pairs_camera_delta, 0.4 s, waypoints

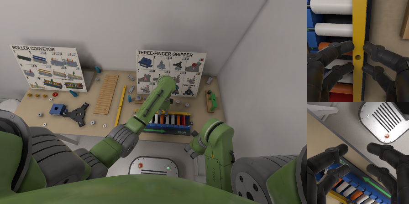R 194 215 627, 0 47 88, -77 56 -30, 26, tips 18 -21 146, 18 21 147, -18 21 146, -18 -21 146. L 57 60 818, -1 56 83, 8 -82 56, 10, tips 18 13 146, 18 -13 146, -18 -13 146, -18 14 146. Base. Camera 815, 0 -47 -88

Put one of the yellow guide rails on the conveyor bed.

R: position x=+0 y=+0 z=+0 rotation rx=+0.0 ry=+0.0 rz=+0.0 grip=-1 thumb thumb_x=+0 thumb_y=+0 thumb_z=+0 index index_x=+0 index_y=+0 index_z=+0 middle middle_x=+0 middle_y=-1 middle_z=+0 ring ring_x=+0 ring_y=+1 ring_z=+0 | L: position x=+0 y=+3 z=+4 rotation rx=+0.1 ry=+0.1 rz=+0.0 grip=+1 thumb thumb_x=+0 thumb_y=+1 thumb_z=+0 index index_x=+0 index_y=-1 index_z=+0 middle middle_x=+0 middle_y=-1 middle_z=+0 ring ring_x=+0 ring_y=+1 ring_z=+0 | base forward=+0 left=+0 turn_left=+0.0
